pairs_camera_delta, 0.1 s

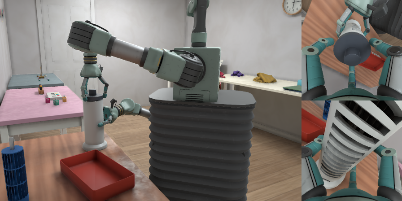R -289 103 1205, -69 29 -66, -72 -15 68, 90, tips 0 -73 144, 35 25 146, -35 26 146. L -273 -21 1160, 0 98 22, 98 -4 18, 96, tips 0 56 146, 49 -28 147, -49 -28 147. Base. Camera 1224, 0 -98 -22

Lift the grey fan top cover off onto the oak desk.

R: position x=-1 y=+0 z=+0 rotation rx=-0.2 ry=+0.1 rz=-0.3 grip=-15 thumb thumb_x=+0 thumb_y=+49 thumb_z=-2 index index_x=-19 index_y=-34 index_z=-13 middle middle_x=+18 middle_y=-35 middle_z=-11 | L: position x=+1 y=-1 z=+1 rotation rx=+0.0 ry=-1.0 rz=-0.3 grip=-6 thumb thumb_x=+0 thumb_y=-1 thumb_z=+0 index index_x=-4 index_y=+2 index_z=+0 middle middle_x=+4 middle_y=+2 middle_z=+0 | base forward=+0 left=+0 turn_left=+0.0
